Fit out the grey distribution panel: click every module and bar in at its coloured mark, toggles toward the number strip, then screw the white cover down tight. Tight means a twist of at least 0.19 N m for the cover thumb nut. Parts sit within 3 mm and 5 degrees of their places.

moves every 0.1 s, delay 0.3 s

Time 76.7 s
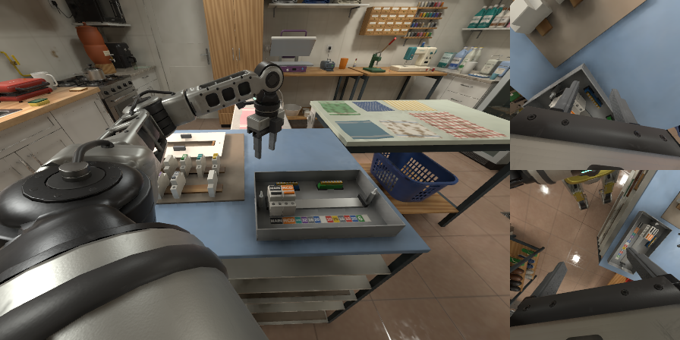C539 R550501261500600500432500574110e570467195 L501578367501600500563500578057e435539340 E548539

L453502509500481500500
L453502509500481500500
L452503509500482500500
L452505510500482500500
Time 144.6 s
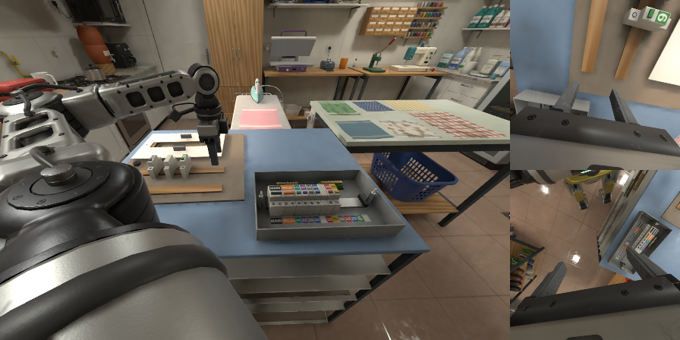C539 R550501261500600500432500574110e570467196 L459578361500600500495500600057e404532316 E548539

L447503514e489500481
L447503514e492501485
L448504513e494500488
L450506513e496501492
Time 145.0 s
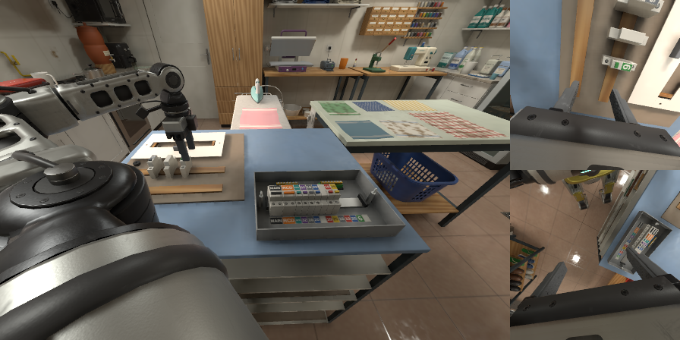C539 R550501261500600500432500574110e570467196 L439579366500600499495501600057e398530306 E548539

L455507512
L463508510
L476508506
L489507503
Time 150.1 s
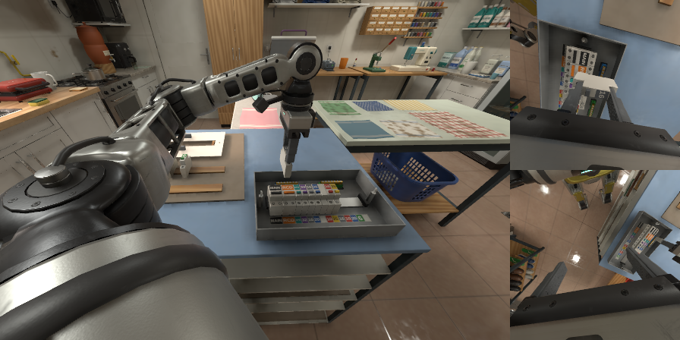C539 R550501261500600500432500574110e570467195 L526568346499600500495500600043e460534346 E548539

Re499500500 L548506488
L542508489
L534510492
L521511496
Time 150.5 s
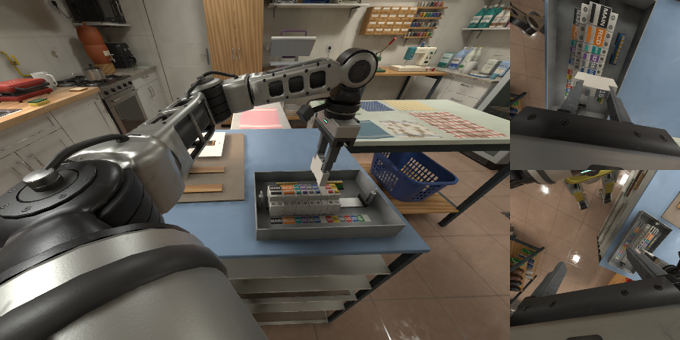C539 R550500261500600500432500574110e570467196 L549570340499600500495500600043e481530344 E548539

L509508498500501499500
L502504499
hold
hold
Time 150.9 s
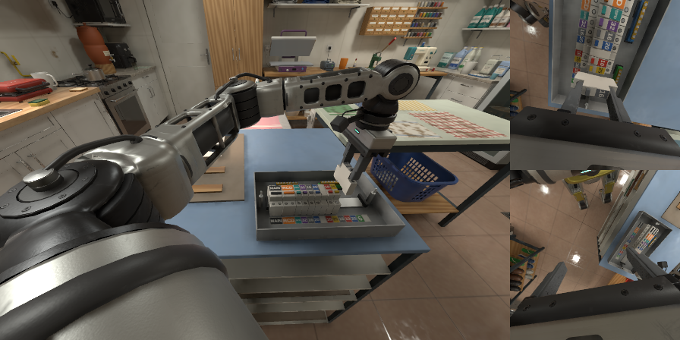C539 R550501261500600500432500574110e570467196 L561575337499600500495500600043e491532341 E548539

hold
hold
L499519500
L498537500
L498537500
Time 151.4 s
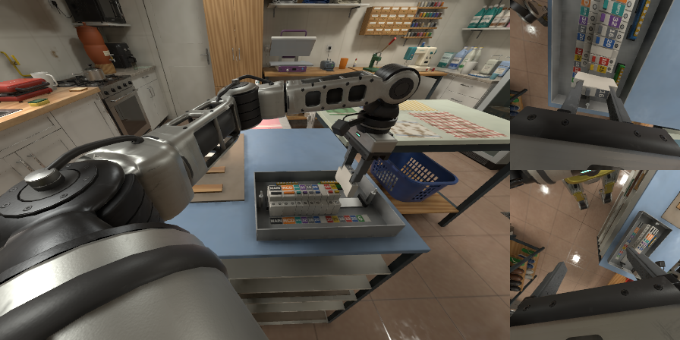C539 R550501261500600500432500574110e570467196 L562576337500600500495500600043e491532341 E548539

L499526500
L499517499
L500512500
L500511500
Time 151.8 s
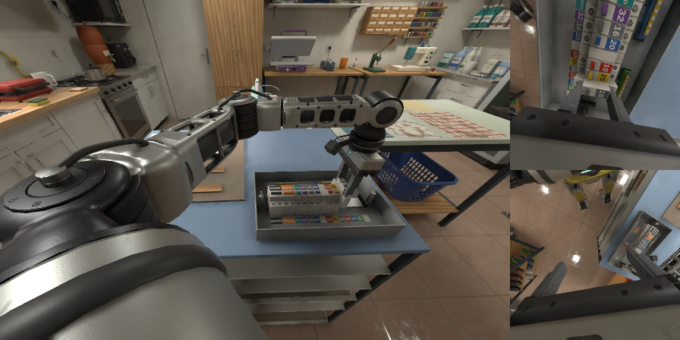C539 R550501261500600500432500574110e570467195 L561590337500600500495500600043e489540341 E548539

L500512500
L500517500
L500522500
hold
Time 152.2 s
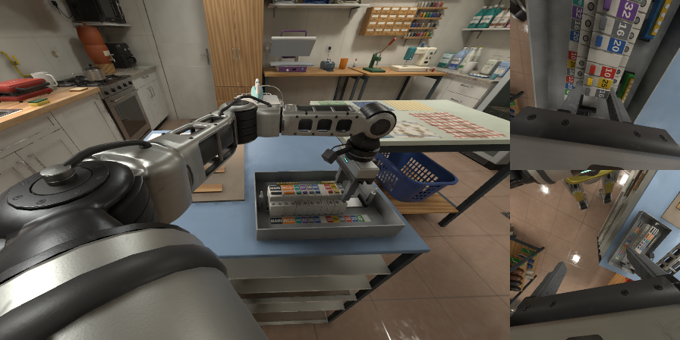C539 R550501261500600500432500574110e571467196 L561593338500600500495500600043e489541341 E548539

L500520500
L500510500
L500500500
L500498500
hold
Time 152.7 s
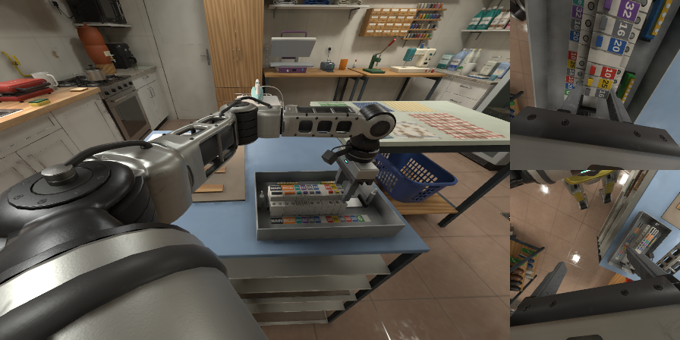C539 R550501261500600500432500574110e571468196 L561594338500600500495500600043e490542342 E548539

hold
hold
L500498500500500500511
hold
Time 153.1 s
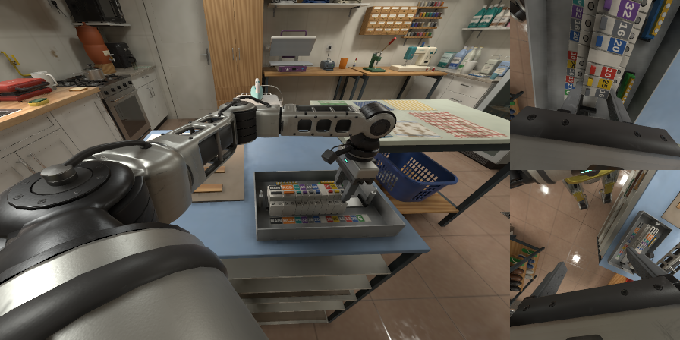C539 R550500261500600500432500574110e570467196 L561593337500600500495500600043e489542341 E548539

hold
L500500500
L500498500
L500484500
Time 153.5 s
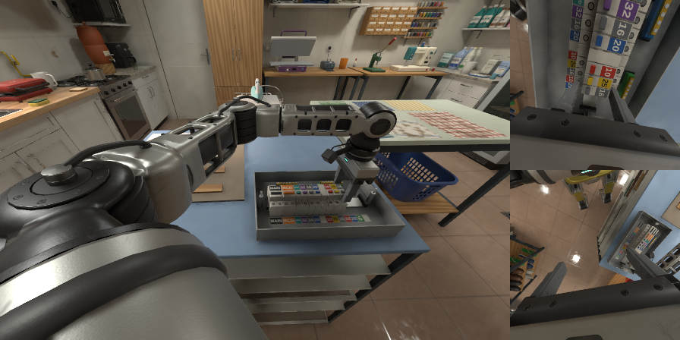C539 R550500261500600500432500574110e570467196 L561593337500600500495500600054e489541341 E548539

L496471500
L478474501
L457484503e460492512
L447490504e448493512
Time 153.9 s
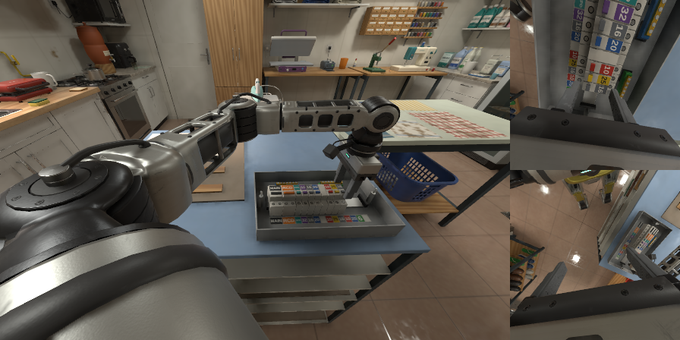C539 R550501261500600500432500574110e570467196 L559585337500600500496500600054e488539342 E548539

L445494503
L445496503
L445496504
L444497503
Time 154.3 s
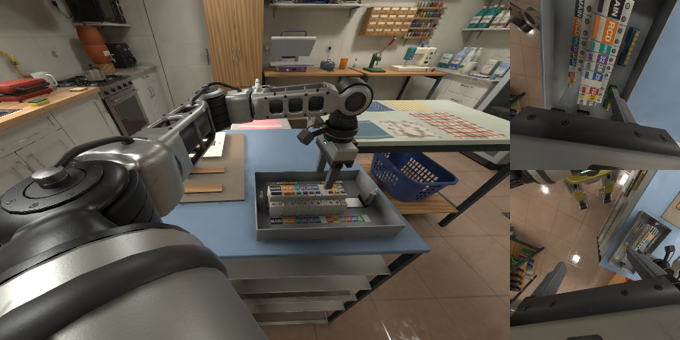C539 R550500261500600500432500574110e570467196 L539580338501600501495499600054e468536346 E548539

L444498503499499501503
L445498503
L445498504
L445498504
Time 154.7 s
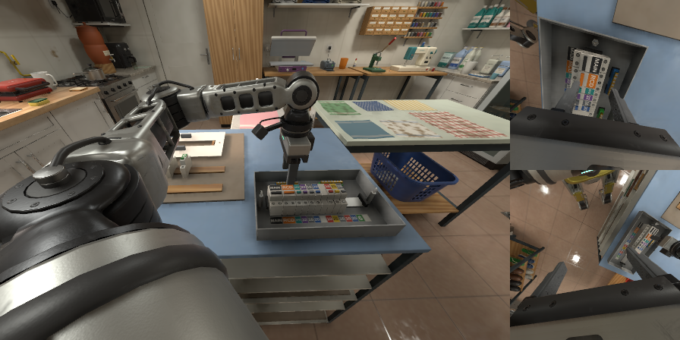C539 R550500261500600500432500574110e570467196 L515579340500600500495500600057e443535343 E548539

L446499503
L446499503
L445499504
L445499504
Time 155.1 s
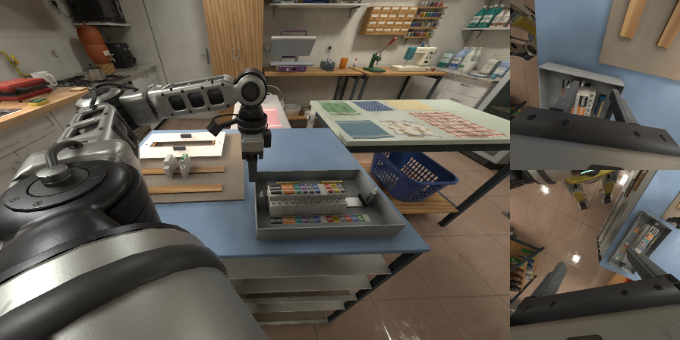C539 R550500261500600500432500574110e570467196 L490578341500600500495500600057e419534331 E548539

L446500503
L446500503e470501455
L445500504
L445501504
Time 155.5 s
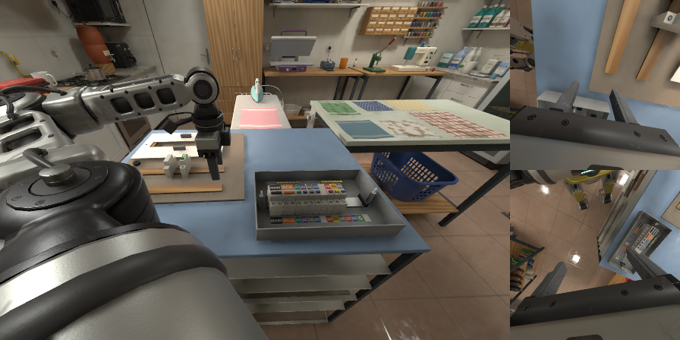C539 R550500261500600500432500574110e570467196 L466578342500600500495500600057e401531312 E548539

L446501504
L446501504
L445501504e492504468
L445501504
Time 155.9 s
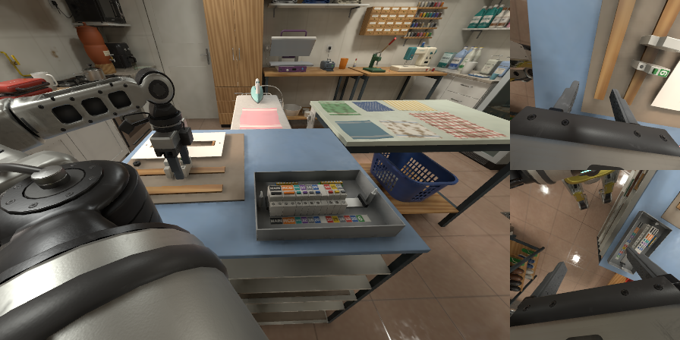C539 R550501261500600500432500574110e570467196 L442578344500600500495500600057e392532292 E548539

L446502504
L446503503
L446503503
L446504504
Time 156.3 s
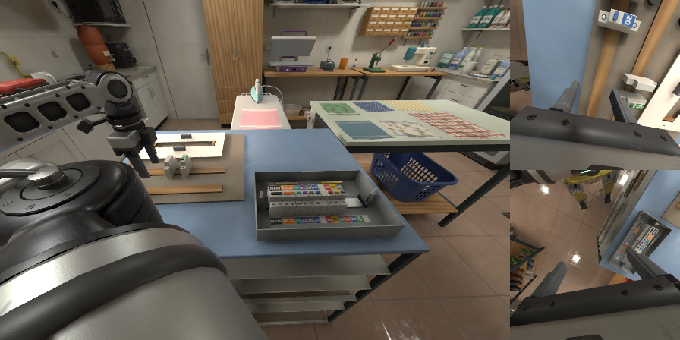C539 R550501261500600500432500574110e570467195 L417579345500600500494500600057e389533279 E548539

L447505504e499504495
L452507503
L461508503
L475508502
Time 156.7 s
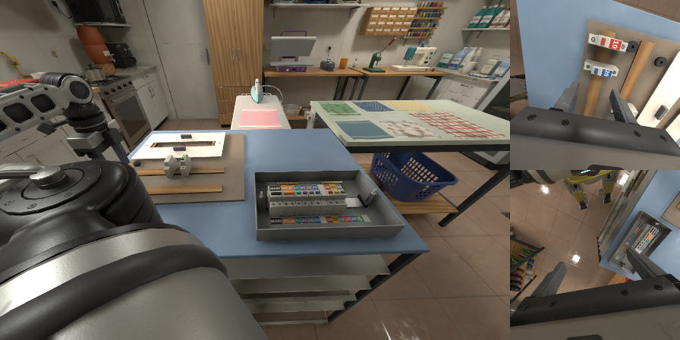C539 R550501261500600500432500574110e570467195 L393581346500600500494500600057e389534275 E548539

L488506502
L496503501
hold
hold
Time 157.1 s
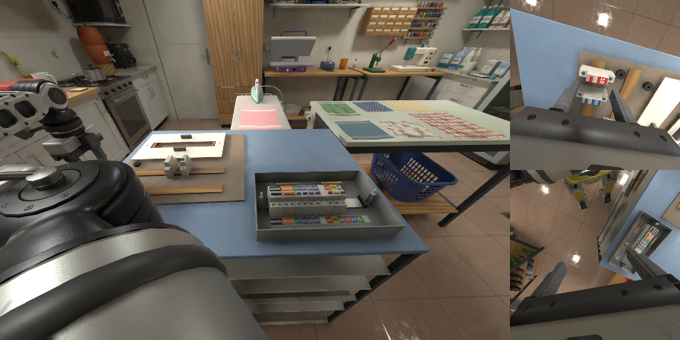C539 R550501261500600500432500574110e571468195 L381585347500600500495500600057e389535276 E548539

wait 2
L499516501500499500500
L498530501500498500500
L499525501
L500513500
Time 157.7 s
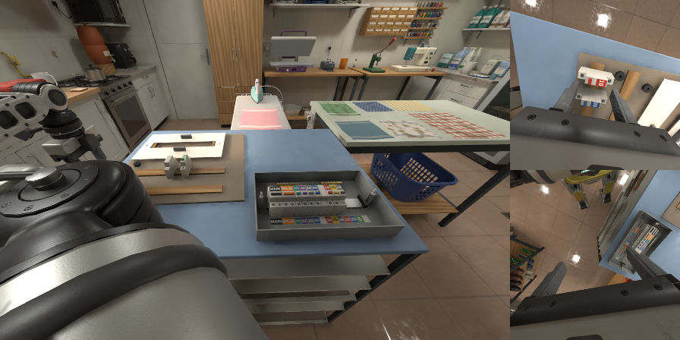C539 R550501261500600500432500574110e571468195 L380586347500600500494500600057e389536276 E548539

hold
hold
L500500500500500500477
hold
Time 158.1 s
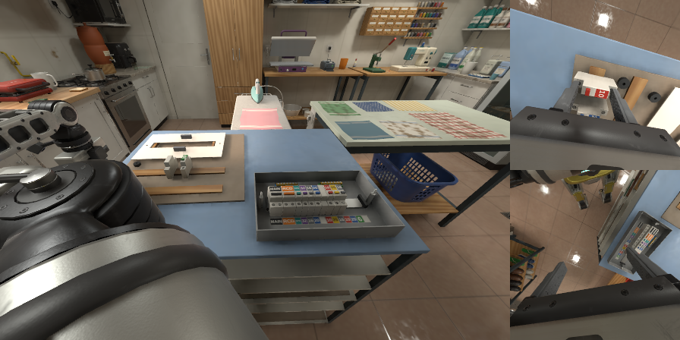C539 R550501261500600500432500574110e571467195 L380595347500600500493500600057e389538276 E548539

hold
hold
hold
hold
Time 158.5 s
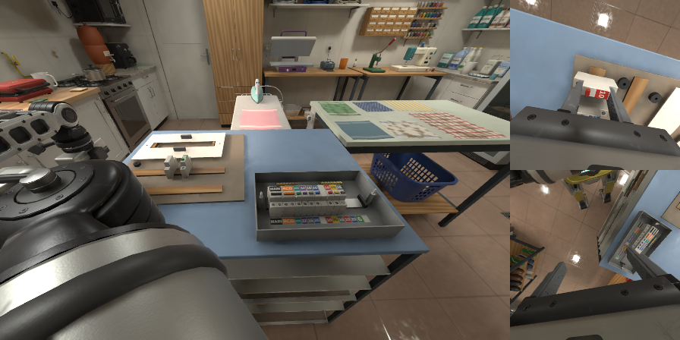C539 R550501261500600500432500574110e571468195 L380595347500600500493500600043e389538276 E548539

L500480500
L500459500
L500451500
L504455500e501487501
L523469499e501493500
Re500500500 L543482497e500497498
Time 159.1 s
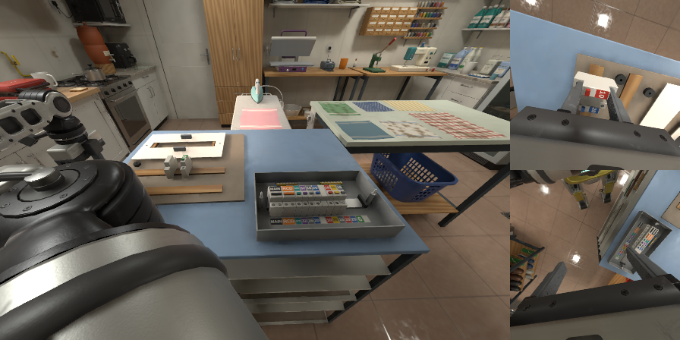C539 R550501261500600500432500574110e571467195 L380583347500600500493500600043e389533276 E548539

L551489496e500498500
L553494497e500500504
L553497497
L554497497
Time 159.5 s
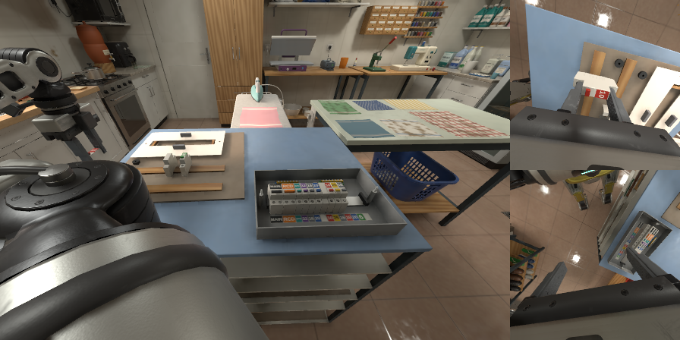C539 R550500261500600500432500574110e570467196 L393570346499600500493500600043e389529276 E548539

L554497497500501500500
L554497497e504488519
L553498497500500499500e505486521
L553499497
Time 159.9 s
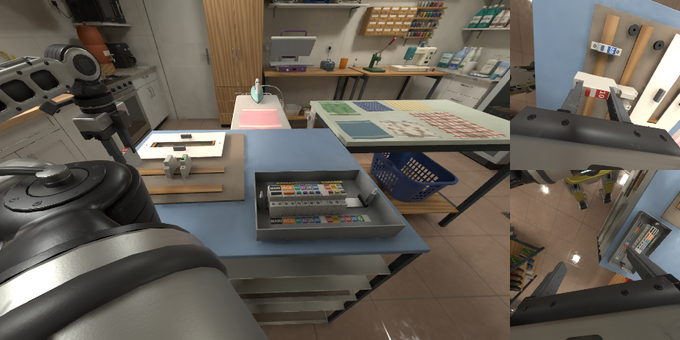C539 R550501261500600500432500574110e570467196 L416568345499600500493500600043e390529281 E548539

L554499497
L554499497
L553499497
L553499497
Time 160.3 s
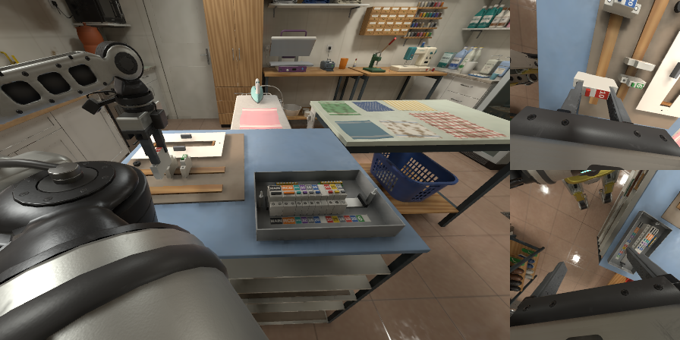C539 R550501261500600500432500574110e570467196 L440568344499600500493500600043e393525294 E548539

L553499497
L553500497
L553500497
L553500497
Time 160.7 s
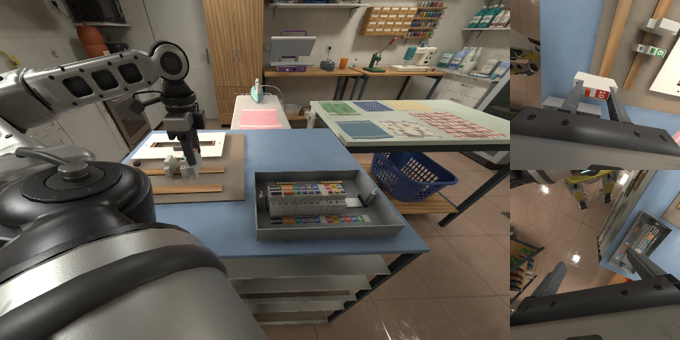C539 R550501261500600500432500574110e570467196 L464567343499600500494500600043e403527314 E548539

L553501497500501500500
L553501497e552515534
L553501497e553510527
L553501496e551504521
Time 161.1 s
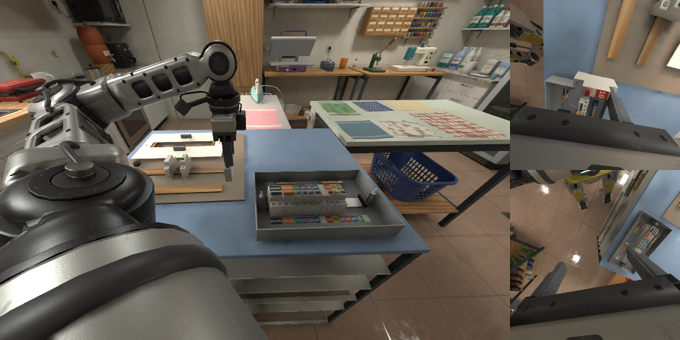C539 R550501261500600500432500574110e570467195 L487567342499600500494500600043e423535334 E548539

L553502496e550496516
Re500502500 L553502497e548490511
Re500502500 L553502497e548490507
L553502497e547489503
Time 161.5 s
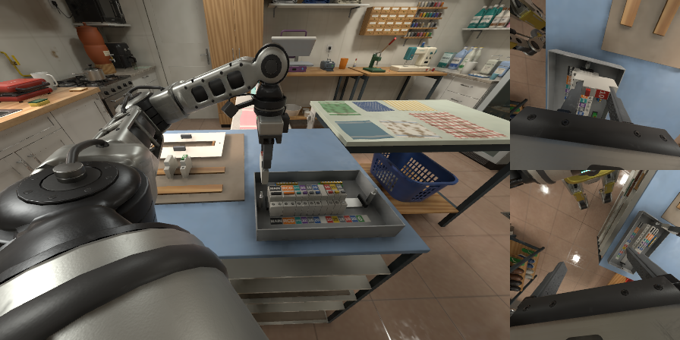C539 R550501261500600500432500574110e570468195 L511568340499600500494500600043e446537344 E548539

L553503497e548490499
L553505497
L553506497500501499500
L551507497
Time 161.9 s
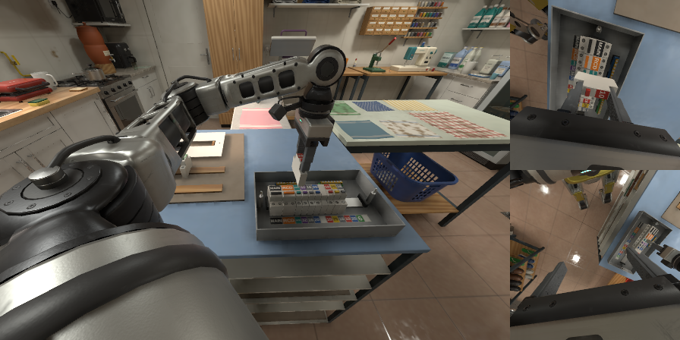C539 R550501261500600500432500574110e570468196 L535570339499600500494500600043e469532346 E548539

L545509497
L537510498
L523510499
L510508500
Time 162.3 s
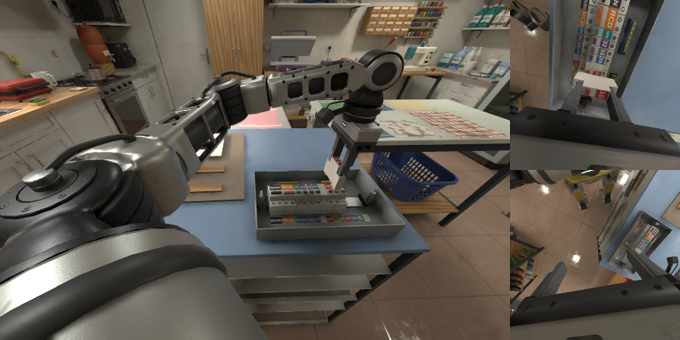C539 R550500261500600500432500574110e570467196 L560572338499600500495500600043e490532341 E548539

L503504501
hold
hold
hold
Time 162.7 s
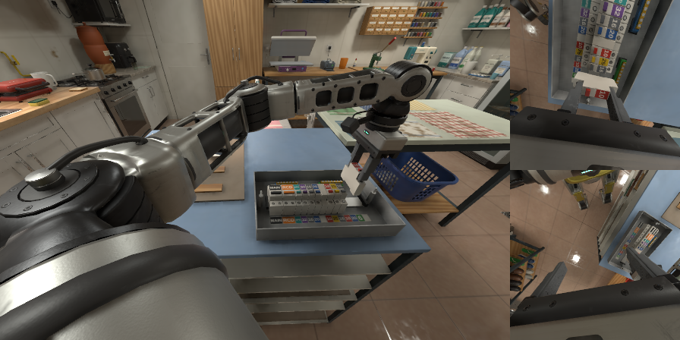C539 R550500261500600500432500574110e570467196 L566575338499600500495500600043e495533339 E548539

hold
L499519500
L498537499500500499500
L498538499
L498527500e497511501
